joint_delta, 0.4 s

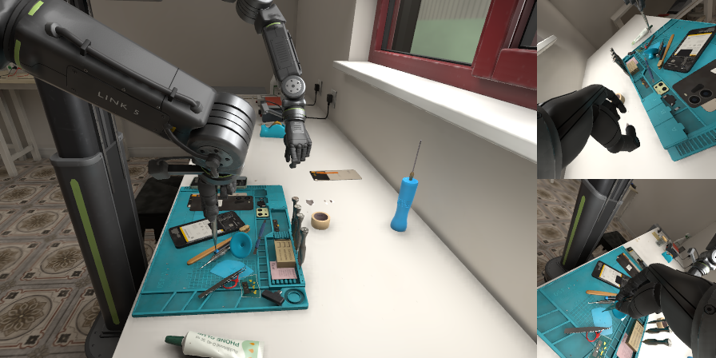R joints -18 62 -16 90 100 -68 -111, 259 -371 896, -2 2 -100, -19 98 2, 1, tips 13 30 104, 20 41 105, 5 47 105, -8 35 52, -18 33 47. L joints 66 0 -135 58 156 -13 -77, 434 -70 846, -6 0 -100, -13 99 1, 14, tips 14 -21 91, 14 -59 92, 5 -37 63, -8 -33 55, -18 -33 50. Torso joints 928. Base. Camera 324 -808 1180, 6 89 -45, 100 -6 2

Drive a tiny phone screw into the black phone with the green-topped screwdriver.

R626560257605401435357499t499503499i499499500m500496498r500500500l500500500 L502501499503500501501499t500500500i499501500m500500500r500500500l500501500 T499 B500500500
